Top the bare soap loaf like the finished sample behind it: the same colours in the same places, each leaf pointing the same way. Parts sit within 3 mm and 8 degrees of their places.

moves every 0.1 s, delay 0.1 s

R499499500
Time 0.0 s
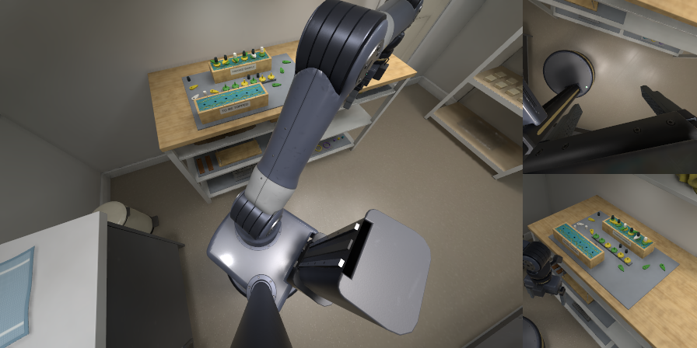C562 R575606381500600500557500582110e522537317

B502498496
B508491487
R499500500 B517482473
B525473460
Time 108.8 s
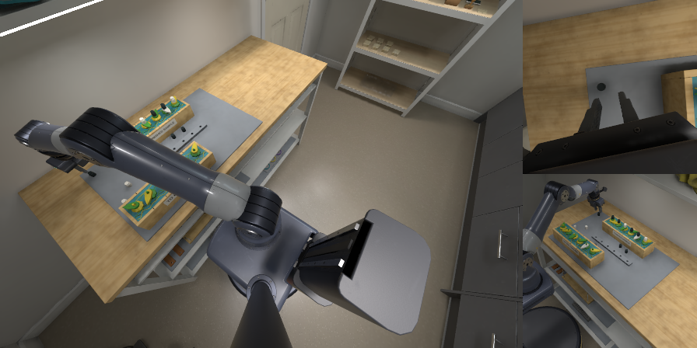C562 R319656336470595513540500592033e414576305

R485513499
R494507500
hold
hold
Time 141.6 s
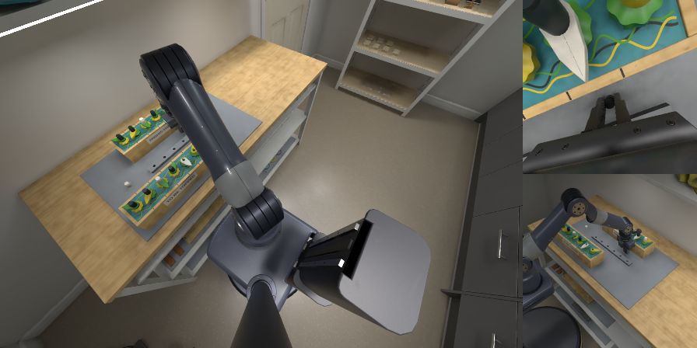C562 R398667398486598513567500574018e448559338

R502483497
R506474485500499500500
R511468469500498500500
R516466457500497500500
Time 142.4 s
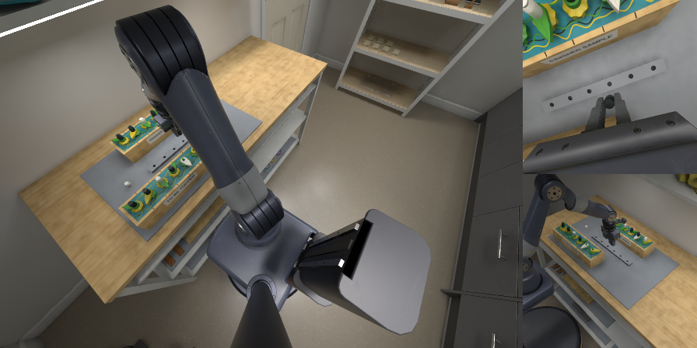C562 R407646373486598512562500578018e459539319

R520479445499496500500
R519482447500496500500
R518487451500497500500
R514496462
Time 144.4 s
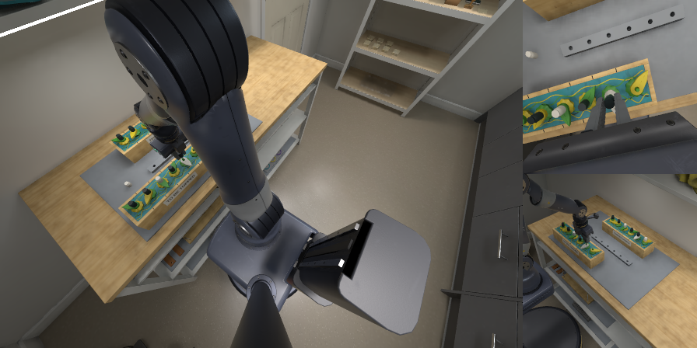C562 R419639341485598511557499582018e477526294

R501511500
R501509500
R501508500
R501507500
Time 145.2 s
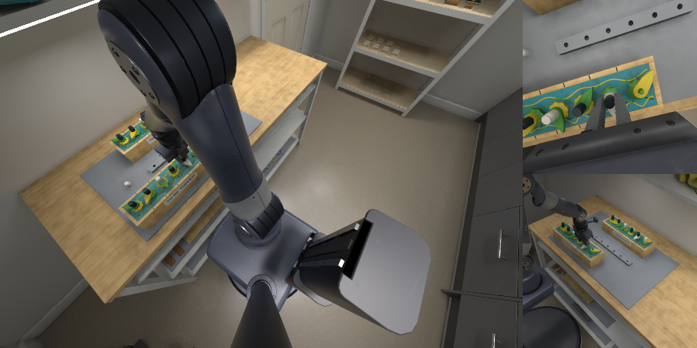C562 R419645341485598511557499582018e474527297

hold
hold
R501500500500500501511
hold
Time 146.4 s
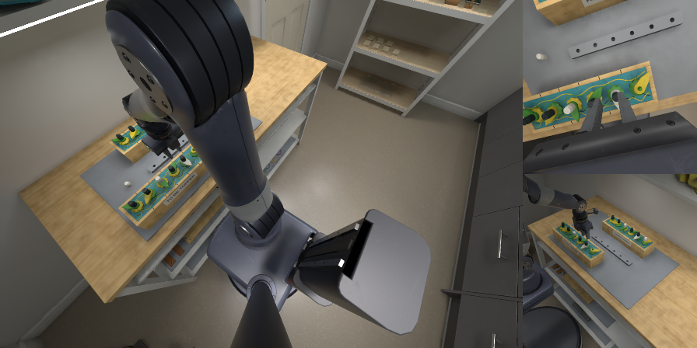C562 R412630339486599510556500583033e477526292

R443506485497499496500
R442517484497499496500
R444524484497499496500
R447527485497499496500
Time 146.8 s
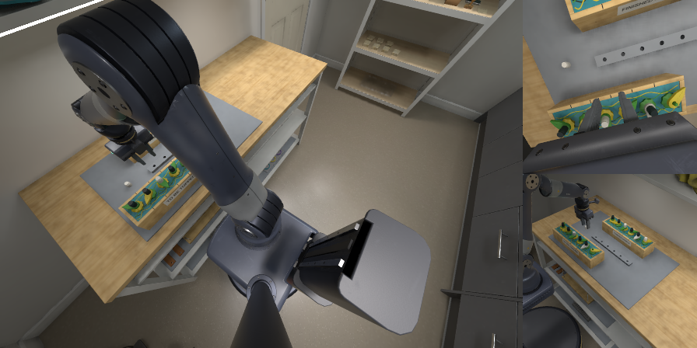C562 R388636332493600505555499583033e457533298

R448531485497499497500
R450533486497499497500
R455533487498499497500
R461533489498499498500
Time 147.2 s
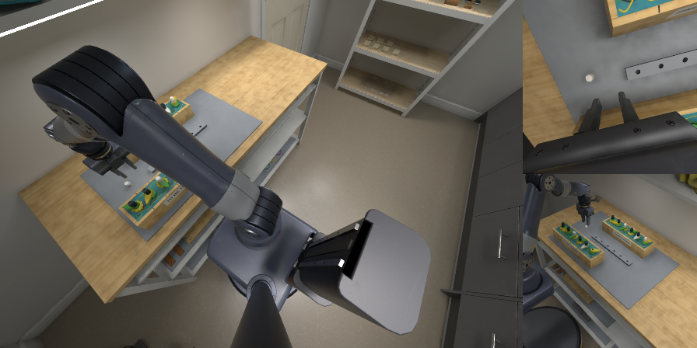C562 R369648326499600502554499584033e440543301

R473529493
R485522496
R494513498
R499506500
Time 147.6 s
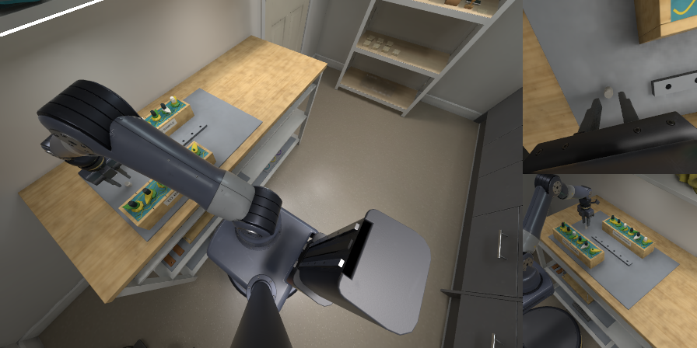C562 R359659323500600500554499584033e427555302

hold
hold
hold
hold
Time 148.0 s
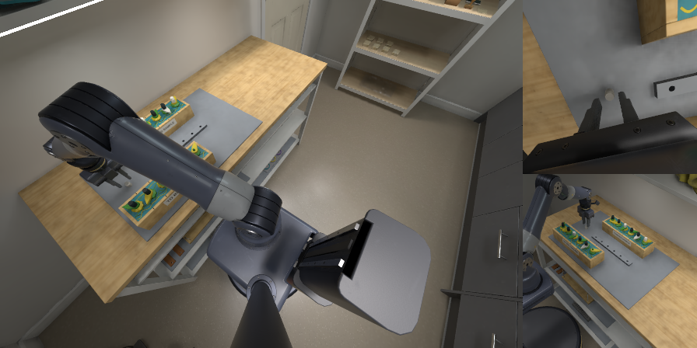C562 R358660323500600500554500584033e426556302

hold
R502498500
hold
hold
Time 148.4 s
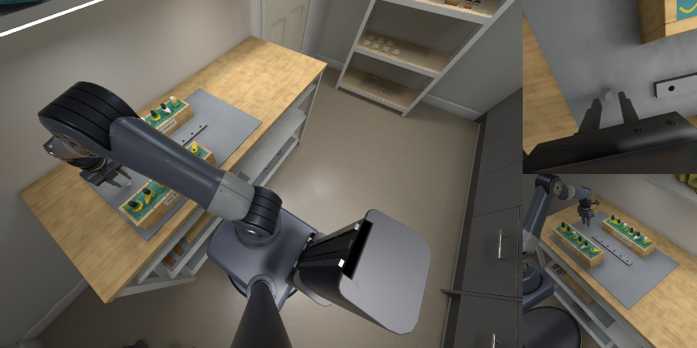C562 R358660323500600500554500584033e427556302

hold
R501511500
R501522500
R501519500
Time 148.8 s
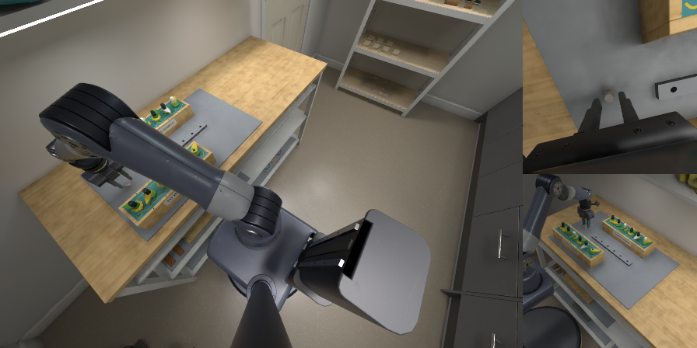C562 R358663323500600500554500584033e426557302

R502508500500500500481
R502502500
hold
hold
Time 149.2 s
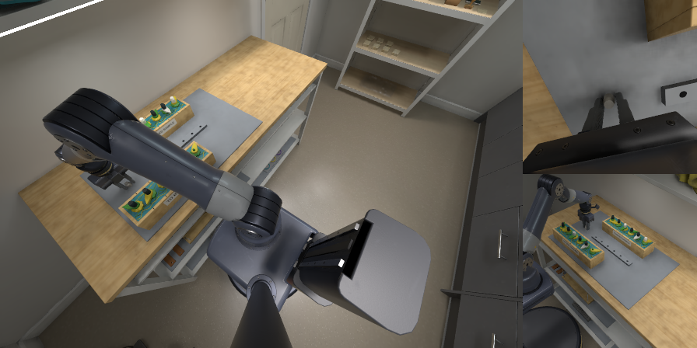C562 R358667323500600500554500584020e424559303

R501499500
hold
R501498500500500500495
R501491500
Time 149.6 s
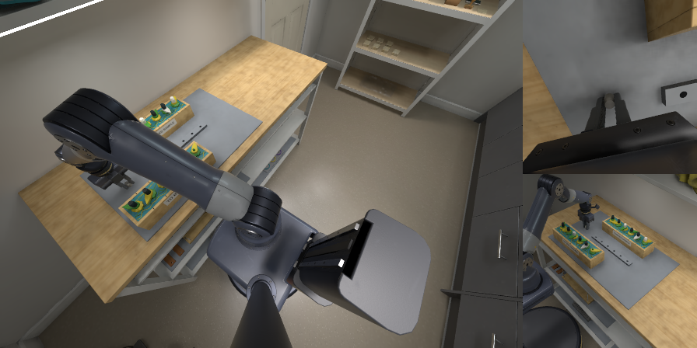C562 R358667323500600500554500584018e424559303

R503482501
R515472506
R529466511
R541465516
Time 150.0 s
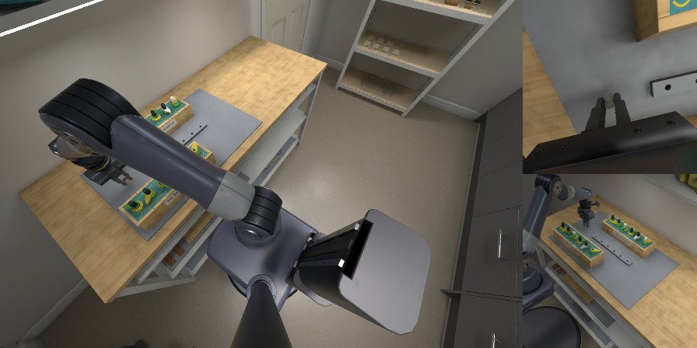C562 R364657326500600500554500584018e431551303

R549469519499501499500
R553473522
R554476522500501500500
R556479522
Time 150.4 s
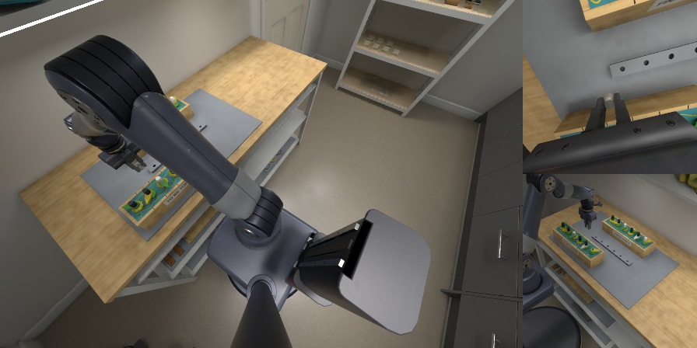C562 R383646334500600499554500584018e444542304

R556482522500501499500
R556484523500501499500
R556486524500501499500
R554490523
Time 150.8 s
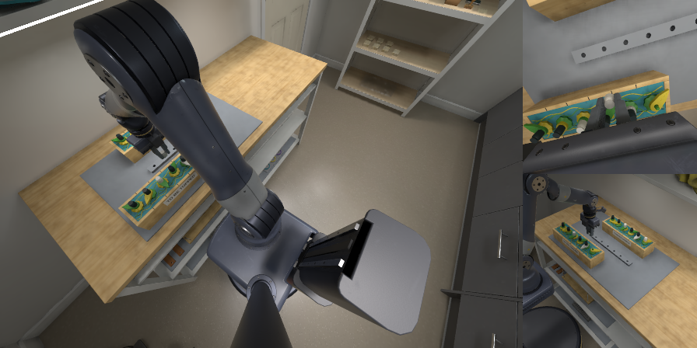C562 R407639343500600499556501583018e461532303

R550494520501501499500
R540501516
R527506511
R514506506500500500500
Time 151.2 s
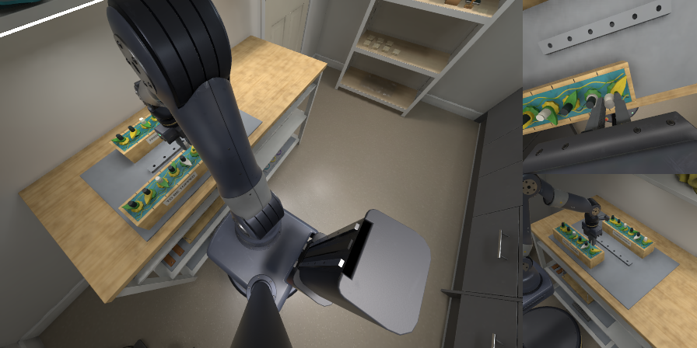C562 R427638351500600500557500582018e473529303

hold
hold
hold
hold
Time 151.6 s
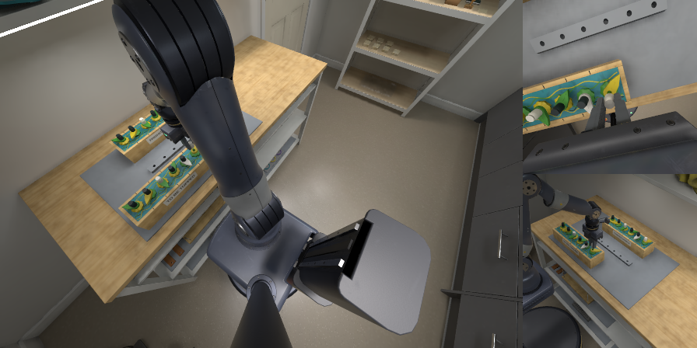C562 R428638352500600500557500582018e473529303

hold
R499500500
hold
R500500500
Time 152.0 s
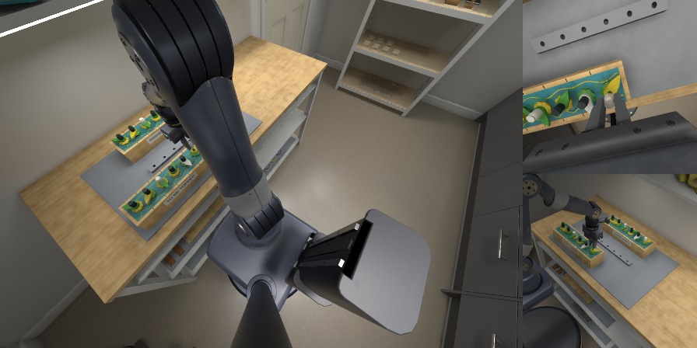C562 R427639352500600500557500582018e473529303

hold
hold
hold
hold
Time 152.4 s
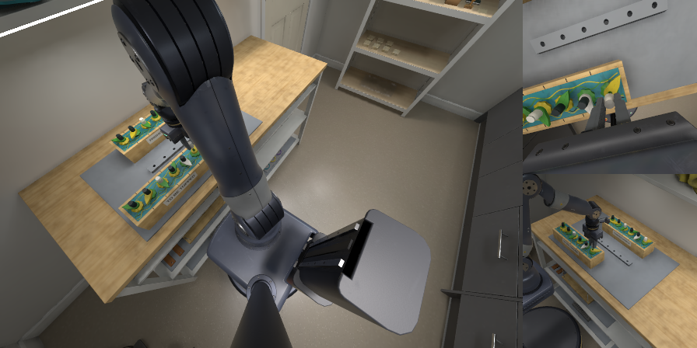C562 R427639352500600500557500582018e473529303

hold
R501504500
R502509500
R502511499
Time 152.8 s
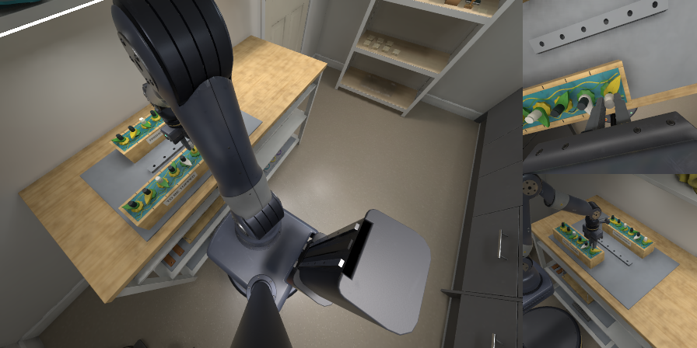C562 R427640352500600500557500582018e472529303

R501509499
R500508500
R500507500
R501504500
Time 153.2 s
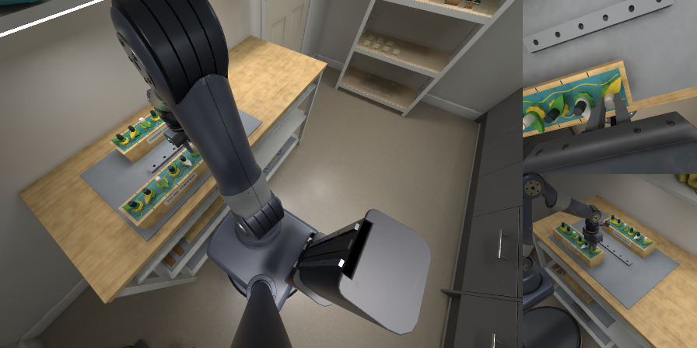C562 R428644352500600500557500582018e470530305

R501501500
hold
hold
R501500500500500500511
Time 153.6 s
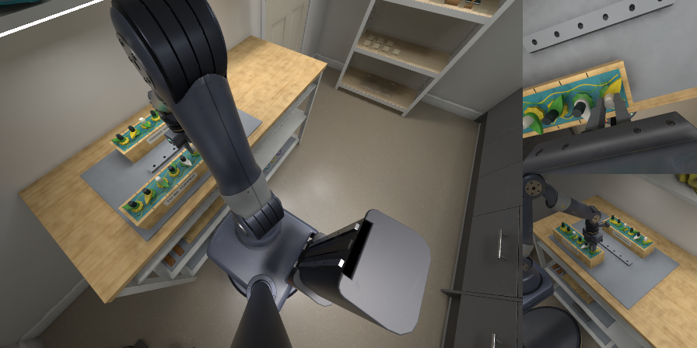C562 R428645352500600500557500582018e470530306

hold
hold
R500500500
R500494500
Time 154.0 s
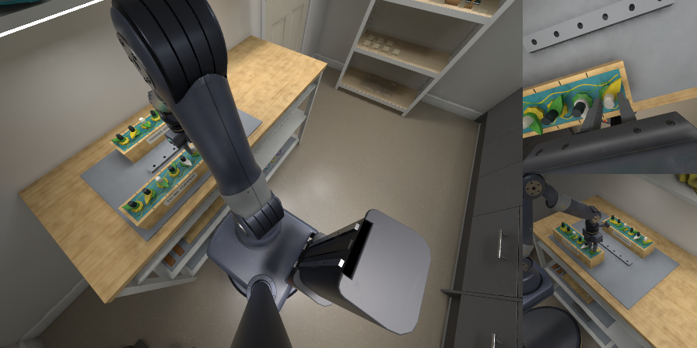C562 R428645352500600500557500582029e470530306

R500483500
R504472496
R509465491
R515462484500500500540
